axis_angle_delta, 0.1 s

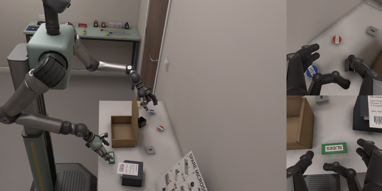R 342 -221 66, 65 1 -76, 4 -100 2, 103, tips 0 -59 145, 23 61 146, 0 61 146, -23 -19 125. L 646 138 136, 50 -53 -69, -74 -67 -3, 68, tips 0 43 145, 23 -43 147, 0 -43 147, -23 22 97. Base. Camera 314 -1155 1158, 17 80 -58, 99 -12 12

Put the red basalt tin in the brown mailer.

right position: 0.8 0.2 -2.1; rotation: -0.27 0.96 0.03 0.2; gripper: 10.2; thumb: 0.0 0.0 0.0; index: 0.0 0.0 0.0; middle: 0.0 0.0 0.0; ring: 0.0 -0.2 -0.5
left position: 2.7 -3.8 -1.8; rotation: 0.96 -0.27 0.07 0.4; gripper: 6.9; thumb: 0.0 0.1 0.0; index: 0.0 0.0 0.0; middle: 0.0 0.0 0.0; ring: 0.0 0.0 0.0
base: 0.0 0.0 0.0
